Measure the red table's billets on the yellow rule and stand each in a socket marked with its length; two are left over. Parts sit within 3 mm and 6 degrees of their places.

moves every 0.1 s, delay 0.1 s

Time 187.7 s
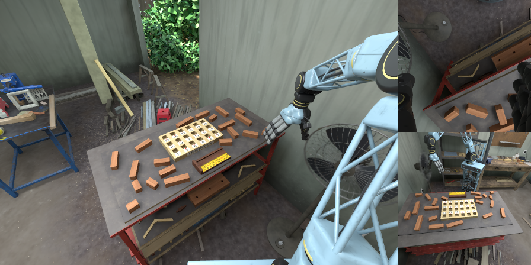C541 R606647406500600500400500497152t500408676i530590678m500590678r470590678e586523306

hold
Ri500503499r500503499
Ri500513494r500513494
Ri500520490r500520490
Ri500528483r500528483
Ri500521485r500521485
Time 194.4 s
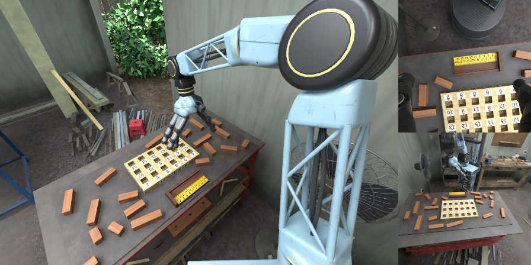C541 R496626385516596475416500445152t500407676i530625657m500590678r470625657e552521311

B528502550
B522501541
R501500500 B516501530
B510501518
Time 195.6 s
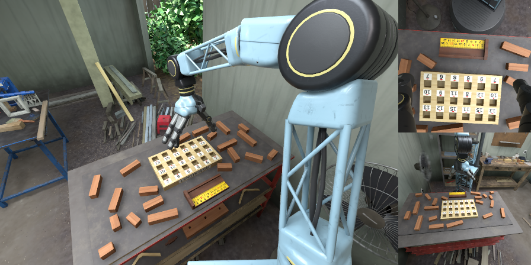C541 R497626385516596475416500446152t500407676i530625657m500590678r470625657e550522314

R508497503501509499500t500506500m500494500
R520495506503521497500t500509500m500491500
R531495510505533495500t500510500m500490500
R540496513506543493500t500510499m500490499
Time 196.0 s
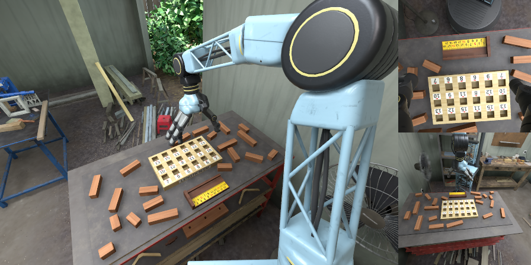C541 R502625387514596475407505465144t500415676i530625657m500582679r470625657e551521312

R543498514505547492500t500509499m500490499
R545500515505549492500t500507500m500490500
R545500515504549492500t500506500m500490500
R544499514503549492500t500506500m500489500
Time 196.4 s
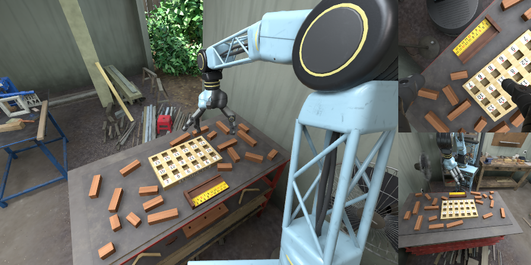C541 R520624393507597475406515532121t500425676i530625657m500569678r470625657e553519308

R544500515503549491500t500507500m500489500
R545500515502549491500t500508499m500489500
R545500515501549492500t500508499m500489500
R545500515500549492500t500509500m500489500
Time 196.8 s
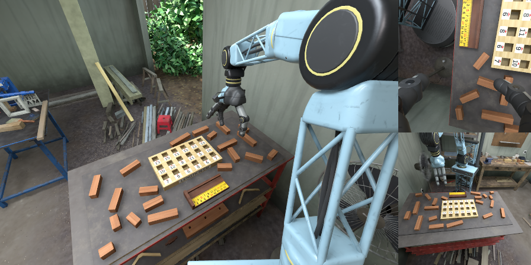C541 R538624399501597475452523585100t500433676i530625657m500556678r470625657e556519309

R544500515499549491500t500509500m500488500
R544502514498549491500t500509500m500488500
R544506515498549492500t500509500m500488500
R545517515497548492500t500509500m500495500
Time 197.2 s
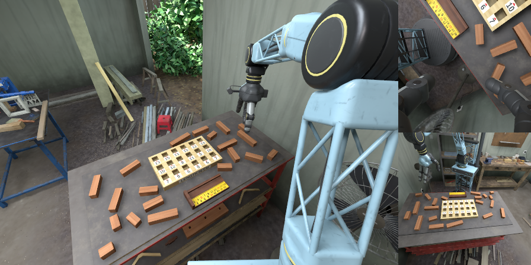C541 R556625406495596474522526594076t500443676i530625657m500542678r470625657e559521312

R544530515496548491500t500510500m500495500
R543542515495549491500t500511500
R544549515495549491500t500511500m500498500
R545552515495549491500t500502500m500495499
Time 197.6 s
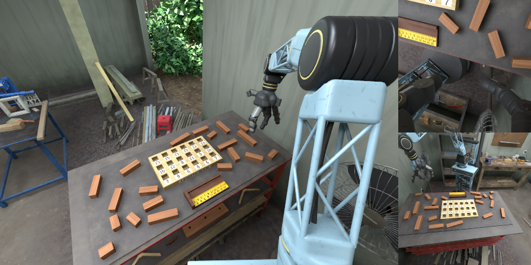C541 R574638412488596474580525555059t500454676i530625657m500536678r470625657e562527322

R544553515494548491500t500511498i500496503m500481495r500496503
R544553515493548492500t500502500i500500499m500501500r500500499
R544553515492548492500t500505500i500501499r500501499e517535537
R544552514491547492500e518538536
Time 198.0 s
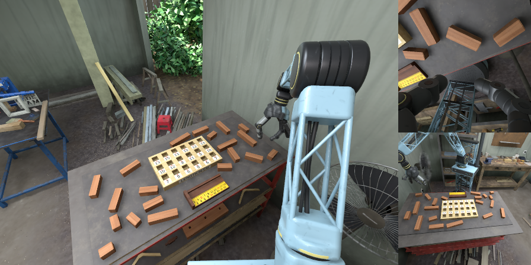C541 R592660418482595474598516488045t500461675i530623658m500529676r470623658e567539338

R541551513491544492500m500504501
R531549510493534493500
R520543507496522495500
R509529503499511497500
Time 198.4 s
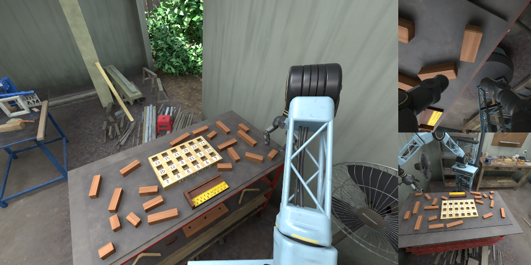C541 R607681423477594474577502436050t500462676i530625657m500536678r470625657e573556352

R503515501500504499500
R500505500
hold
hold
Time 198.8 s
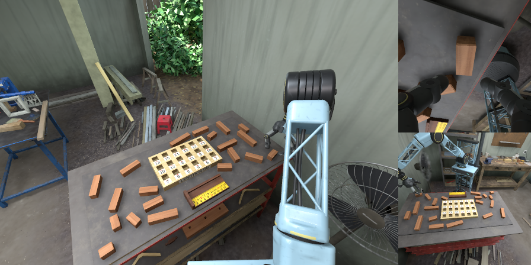C541 R608687424476594475573500431050t500463676i530625657m500536678r470625657e575561356

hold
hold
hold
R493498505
